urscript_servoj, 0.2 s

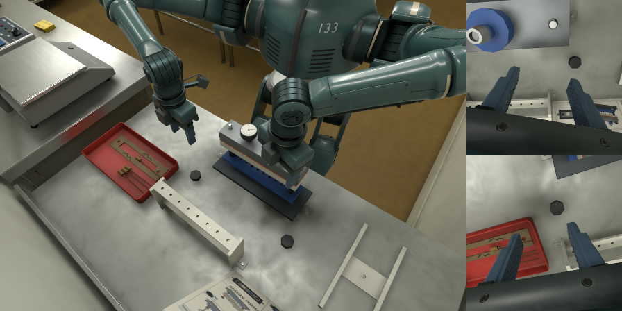R joints 121 48 -117 116 -73 79 -105, 401 -201 182, -1 -1 -100, 25 97 -1, 57. L joints 125 25 -118 104 -60 73 39, 420 83 214, -1 -1 -100, 47 88 -1, 61. Torso joints 365. Base. Camera 741 172 730, -49 -32 -81, -47 88 -6
servoj([2.1070, 0.8457, -2.0477, 2.0253, -1.2762, 1.3802, -1.8287]) # right
rq_move(124) # right
servoj([2.1887, 0.4377, -2.0555, 1.8189, -1.0492, 1.2724, 0.6790]) # left
rq_move(114) # left
set_torso([0.365])
set_base([0.000, 0.000, 0.0000])

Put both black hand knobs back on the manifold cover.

servoj([2.0511, 0.8090, -2.0317, 1.9848, -1.3050, 1.3564, -2.0623]) # right
servoj([2.1965, 0.4514, -2.1584, 1.7659, -1.0429, 1.2198, 0.9915]) # left
rq_move(121) # left
set_base([0.000, 0.000, -0.0005])
